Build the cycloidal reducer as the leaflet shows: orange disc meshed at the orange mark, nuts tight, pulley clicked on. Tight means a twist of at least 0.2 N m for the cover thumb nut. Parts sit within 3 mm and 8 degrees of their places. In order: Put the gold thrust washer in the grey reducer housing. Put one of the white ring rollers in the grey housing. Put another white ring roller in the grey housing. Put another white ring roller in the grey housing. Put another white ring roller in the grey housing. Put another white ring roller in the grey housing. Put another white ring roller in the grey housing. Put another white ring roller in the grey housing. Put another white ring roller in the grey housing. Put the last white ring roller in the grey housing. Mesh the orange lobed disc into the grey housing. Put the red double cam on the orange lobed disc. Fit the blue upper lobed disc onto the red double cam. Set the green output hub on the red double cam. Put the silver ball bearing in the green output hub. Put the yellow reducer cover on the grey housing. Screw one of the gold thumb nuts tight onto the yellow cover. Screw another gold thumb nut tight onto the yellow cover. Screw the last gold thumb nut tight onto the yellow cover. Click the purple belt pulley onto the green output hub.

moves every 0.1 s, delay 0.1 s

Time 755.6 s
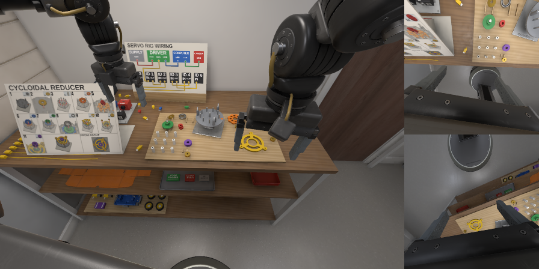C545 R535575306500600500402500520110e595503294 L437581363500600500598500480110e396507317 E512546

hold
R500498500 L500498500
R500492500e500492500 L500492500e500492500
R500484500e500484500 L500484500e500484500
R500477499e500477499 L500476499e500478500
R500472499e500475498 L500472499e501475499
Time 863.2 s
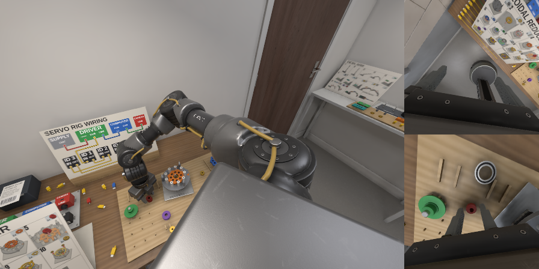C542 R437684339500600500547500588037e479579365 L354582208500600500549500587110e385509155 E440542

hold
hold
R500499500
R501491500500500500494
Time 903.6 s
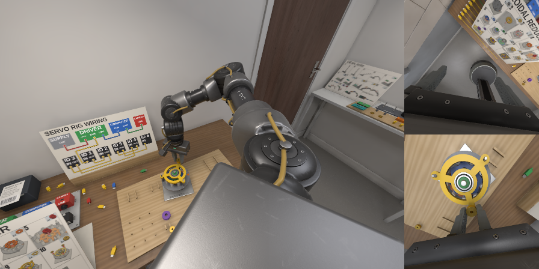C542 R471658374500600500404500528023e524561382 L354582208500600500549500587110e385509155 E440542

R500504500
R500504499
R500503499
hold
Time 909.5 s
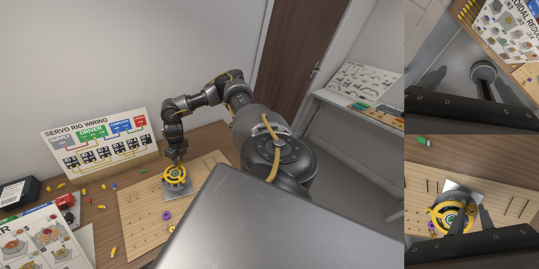C542 R470661374500600500538500592031e524566382 L354583208500600500549500587110e385509155 E440542

R501500500500436500500e499493501
R500499500500437500500
R500499500500436500500
R500499500500437500500
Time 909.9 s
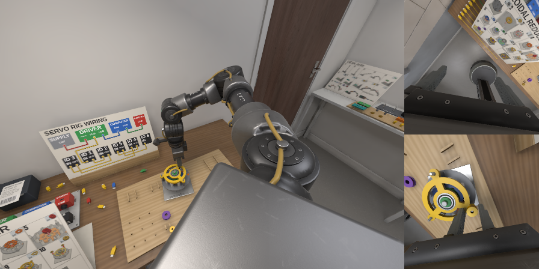C542 R470660374500600500453500588031e523562382 L354582208500600500549500587110e385508155 E440542

R501500500499436500500
R500500500499450500482e498495500
R500500500500473500500
hold
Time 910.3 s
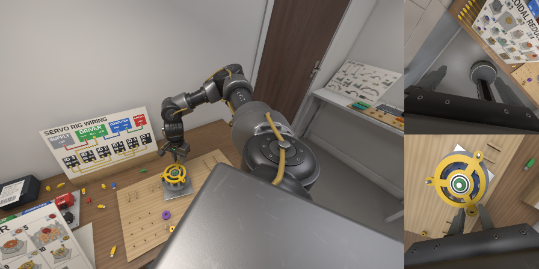C542 R470661374500600499405500530025e523561382 L354582208500600500549500587110e385509155 E440542

hold
R500500500500514500500
R500500500500537500500
R500500500500555500500
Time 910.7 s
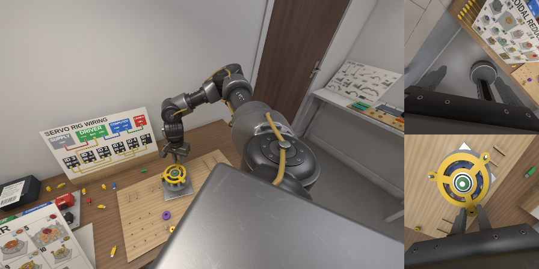C542 R470661374500600500412500548024e523562382 L354583208500600500549500587110e385509155 E440542

R501500500500563500500
R501500499500564500500e501502500
R501500499500564500500
R501500499500563499500
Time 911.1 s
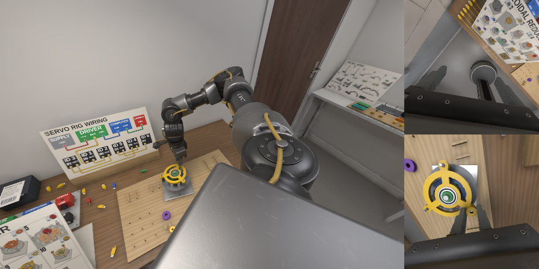C542 R471660374499600500471500596024e524563382 L354582208500600500549500587110e385509155 E440542

R501500499500563499500
R501500499500563500500
R501500498500563500500
R501500498500564500500e501501500
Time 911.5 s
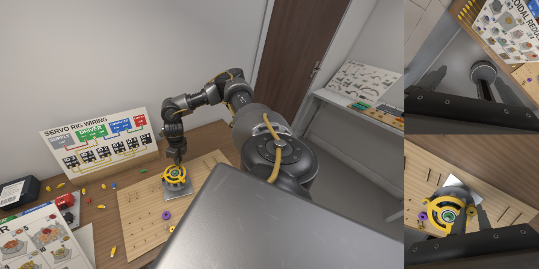C542 R471660374500600500556500583024e525566382 L354582208500600500549500587110e385509155 E440542

R501500498500564500500
R501500498499563500500
R500500498499563500500
R500500498499563500500
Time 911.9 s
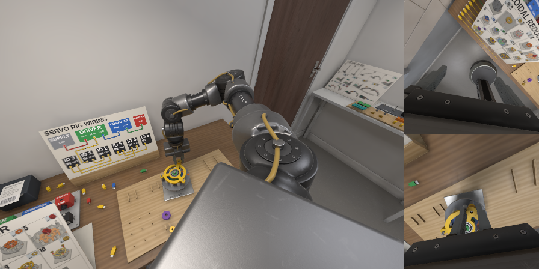C542 R471660374500600500600500509024e526567382 L354582208500600500549500587110e385509155 E440542

R500500498499563500500
R500500498499563500500e501501500
R500501498500564500500
R500501498500564500500
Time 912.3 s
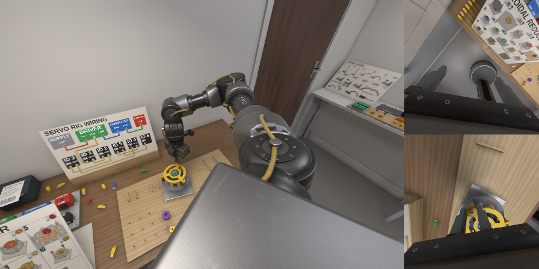C542 R471660374500600500570500428024e526568382 L354582208500600500549500587110e385508155 E440542

R499501498499563500500
R499501498499563500500
R499501498500563500500
R499501499500564500500e499503499
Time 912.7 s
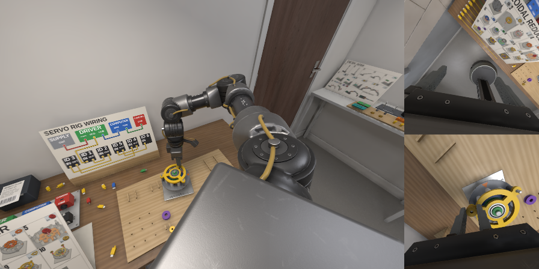C542 R471660374500600500477500403024e526570381 L354582208500600500549500587110e385508155 E440542

R499501499500564500500
R499501499500550500500
R499501499500526500500
hold
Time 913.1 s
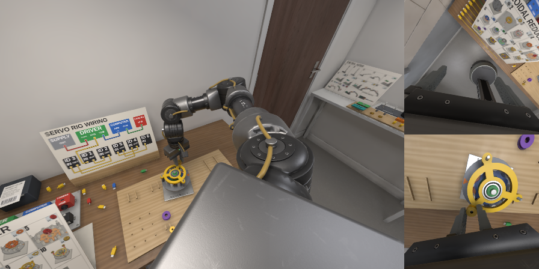C542 R471661374500600500422500437024e526572381 L354583208500600500549500587110e385509155 E440542

hold
hold
R500500500500500500500
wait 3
R500500500500500500514
R500500500500500500507
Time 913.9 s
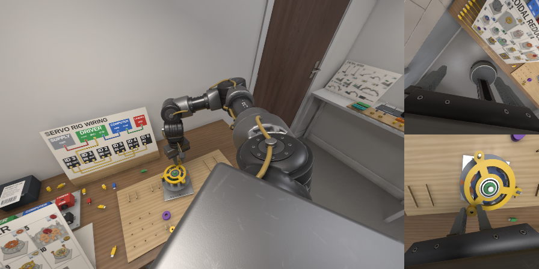C542 R471661374500600500420500439024e526572381 L354583208500600500549500587110e385509155 E440542

hold
hold
hold
hold
R500500500500490500500e500494501
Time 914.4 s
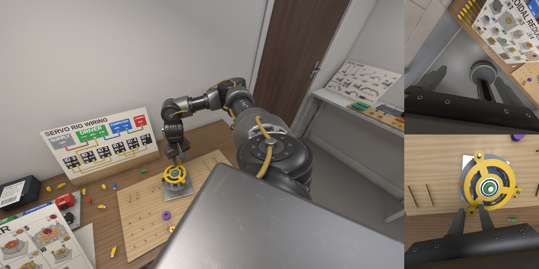C542 R471661374500600500420500440031e527572381 L354583208500600500549500587110e385509155 E440542

R499500499500467500500
R499500499500447500500e497493501
R500500499500439500500
R500500500500436500500
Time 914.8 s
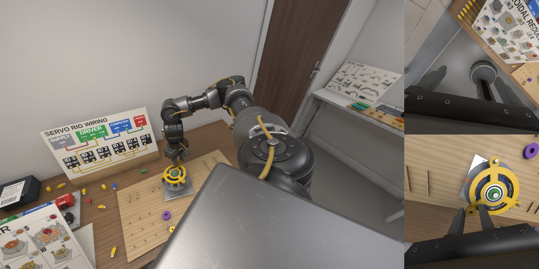C542 R471661374500600500470500405031e526570382 L354583208500600500549500587110e385509155 E440542

R501500500500436500500e500494501
R500500500500436500500
R500499500500437500500
R500500500500437500500
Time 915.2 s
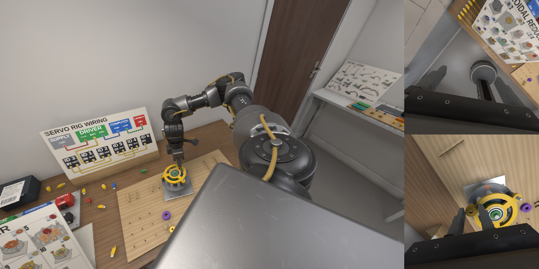C542 R471661374500600500546500411031e525568382 L354582208500600500549500587110e385509155 E440542

R500500500500437500500
R500500500500437500500e498495500
R500500500500437500500
R500500500500436500500
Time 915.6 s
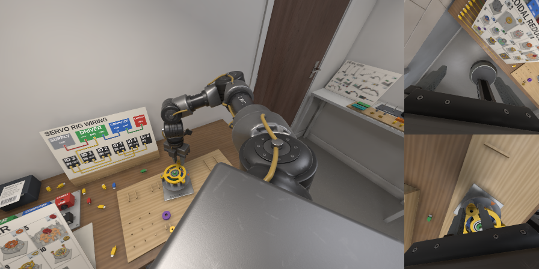C542 R470662374500600500600500490031e524567382 L354583208500600500549500587110e385509155 E440542

R500500500500436500500
R500499500500436500500e499493501
R500500500500437500500
R501500500500436500500
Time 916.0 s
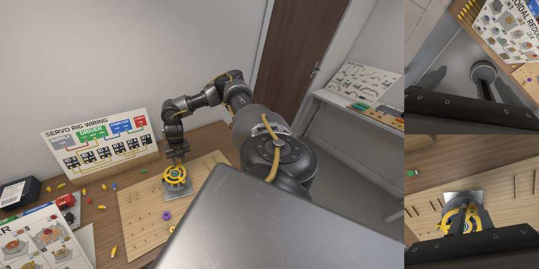C542 R471661374500600500577500564031e524565382 L354583208500600500549500587110e385509155 E440542

R500499500500437500500
R501500500500436500500
R500500500500436500500
R500500500500437500500
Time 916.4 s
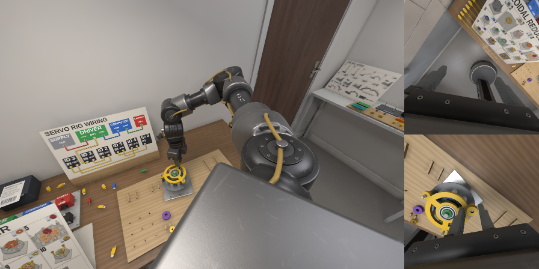C542 R471661374500600500499500600031e523563382 L354582208500600500549500587110e385509155 E440542

R500500500499437500500
R500500500499437500500
R500499500500437501500e497494500
R500499500500446501482
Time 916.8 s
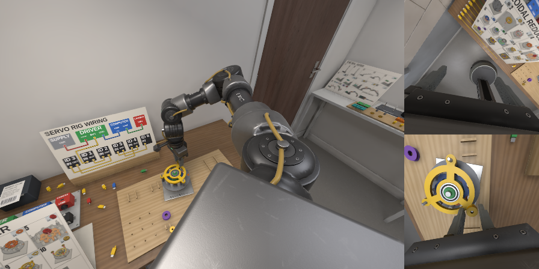C542 R471661374500600500415500553031e523562382 L354583208500600500549500587110e385509155 E440542

R500500500500469500500
R500501500500489500500
hold
R500500500500509500500
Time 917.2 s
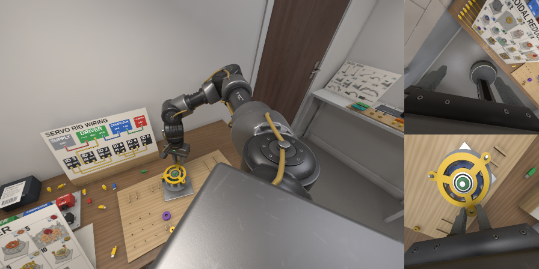C542 R471662374500600500404500528023e523562382 L354584208500600500549500587110e384509155 E440542

R500500500500532500500
R500500500500553500500
R500500500500562500500
R501500499500564500500e501503500
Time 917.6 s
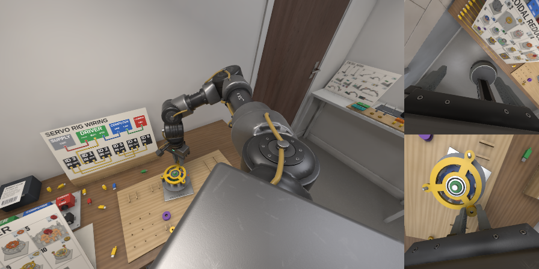C542 R470662374500600500437500578023e523564382 L354584208500600500549500587110e384509155 E440542

R501500499500564500500
R501500499500564500500
R501500499500563500500
R501500499500564500500
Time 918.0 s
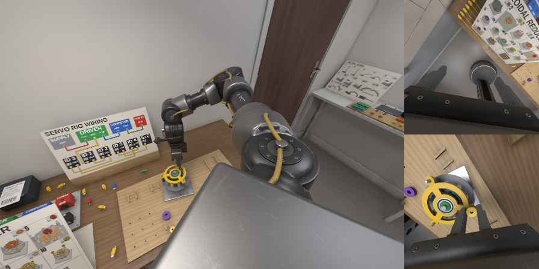C542 R471662374500600500510500599023e524565382 L354583208500600500549500587110e385509155 E440542

R501500499500563500500e500501500
R501500498499563500500
R501500498499564500500
R500500498499563500500
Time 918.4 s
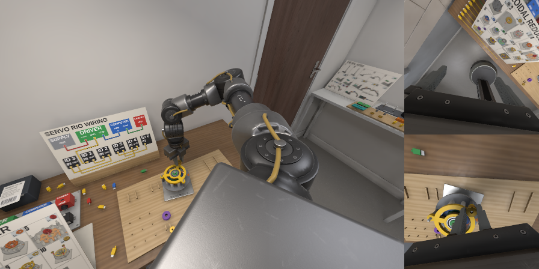C542 R471661374500600500584500555023e525566382 L354583208500600500549500587110e385509155 E440542

R500500498499564500500
R500500498500563500500
R500500498500564500500e501502500
R500500498499563500500
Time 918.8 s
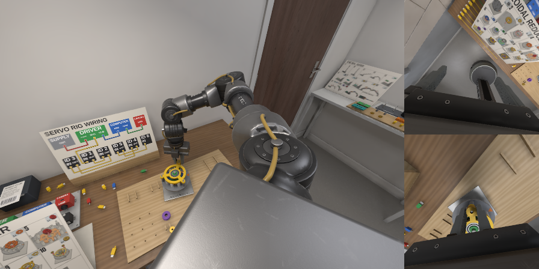C542 R471661374500600500595500469023e525568382 L354583208500600500549500587110e385509155 E440542

R500500498499563500500
R500500498500563500500
R499500498500563500500
R499500498500563500500e499503499
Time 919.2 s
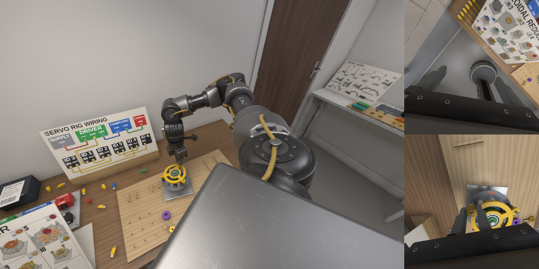C542 R471661374500600500536500407023e526569381 L354582208500600500549500587110e385509155 E440542

R499500498500563500500
R499500499500563500500
R499500499500564500500
R499500499500554500500e501502500
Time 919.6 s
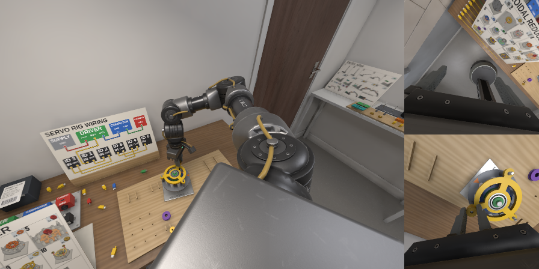C542 R471662374500600500450500413023e526572381 L354583208500600500549500587110e384509155 E440542

R499500499500531500500
hold
hold
R499500499500500500500
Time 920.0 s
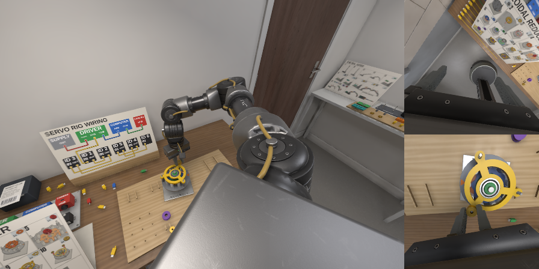C542 R471662374500600500421500439023e526572381 L354583208500600500549500587110e385509155 E440542

hold
R499500499500500500514
R499500499500499500508
hold
hold
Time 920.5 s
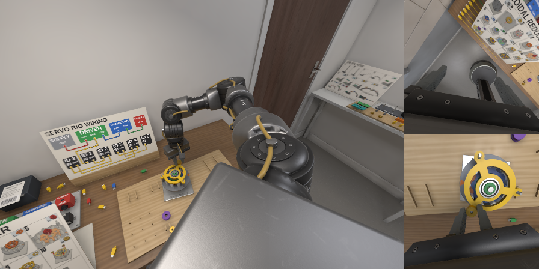C542 R470662374500600500421500439032e526572381 L354583208500600500549500587110e385509155 E440542

R501500500500499500500
R501500501500480500500
R501500501500456500500
R500500500500441500500
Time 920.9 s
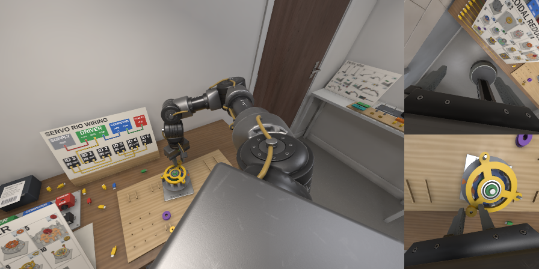C542 R471662374500600500441500419031e526571381 L354583208500600500549500587110e385509155 E440542

R500500499500438500500e499494501
R500500499500437500500
R500500500500437500500
R500500500500436500500
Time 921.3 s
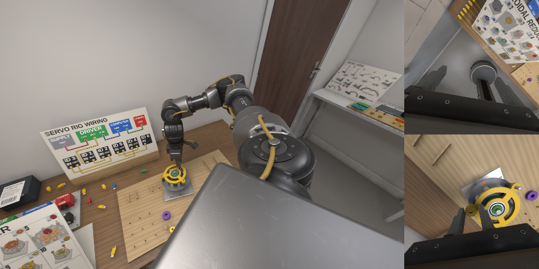C542 R471662374500600500525500403031e526570382 L354583208500600500549500587110e385509155 E440542

R500500500500436500500
R500500500500437500500e500493501
R500500500500437500500
R500499500500437500500
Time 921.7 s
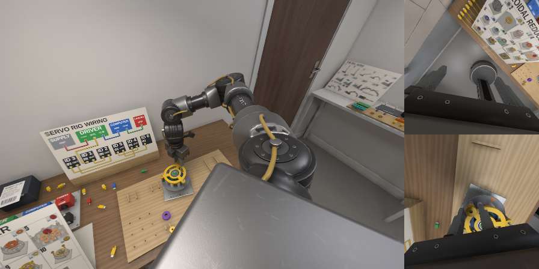C542 R471662374500600500591500458031e525568382 L354583208500600500549500587110e385509155 E440542

R500499500500436500500
R500500500500436500500
R501500500500437500500e500493501
R500500500500437500500
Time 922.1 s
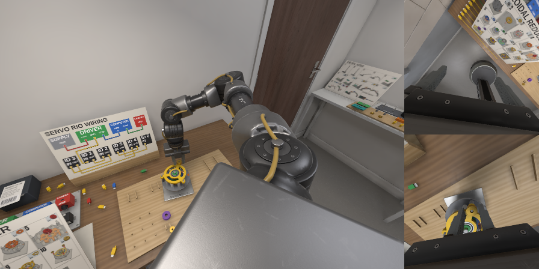C542 R471662374500600500589500545031e524566382 L354583208500600500549500587110e385509155 E440542

R500499500500436500500
R500500500500437500500
R500500500499437500500
R500500500499437500500e498495500
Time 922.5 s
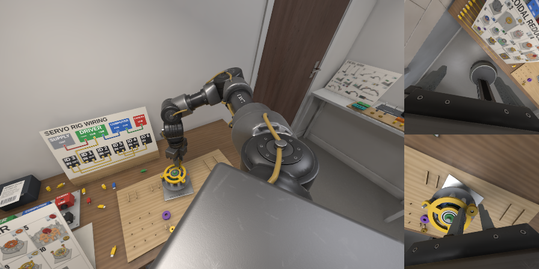C542 R471661374500600500521500598031e524564382 L354582208500600500549500587110e385509155 E440542

R500500500500437501500
R500500500500437501500
R500500500500437500500
R500499500500437500500e497494500
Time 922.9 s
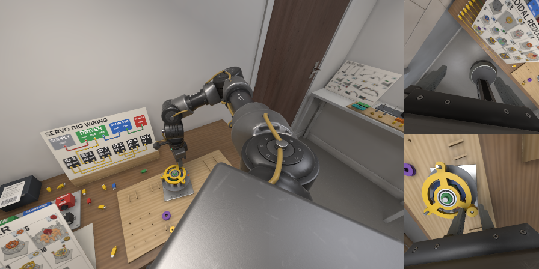C542 R470662374500600500429500571031e523564382 L354583208500600500549500587110e385509155 E440542

R500500500500438500482
R500500500500456500500
R500500499500480500500
hold
